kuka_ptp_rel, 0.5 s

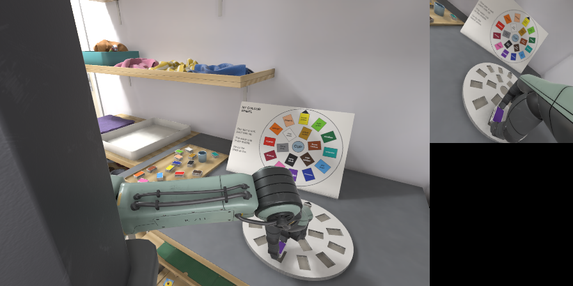R joints 93 -13 108 28 -69 -53, 165 -361 43, -1 -2 -100, 72 -70 1, 20, tips 20 28 149, 20 81 150, 8 54 75, -14 52 67. Torso joints 775. Base. Camera -204 -163 484, 91 -10 -40, -11 -99 0

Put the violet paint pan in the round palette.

PTP_REL {A1 0.03, A2 0.17, A3 -0.54, A4 -0.40, A5 0.27, A6 0.04}
GRIP(5.0)
SET_thumb({thumb_x 0.0, thumb_y -1.2, thumb_z 0.4})
SET_index({index_x -0.3, index_y 1.4, index_z 0.2})
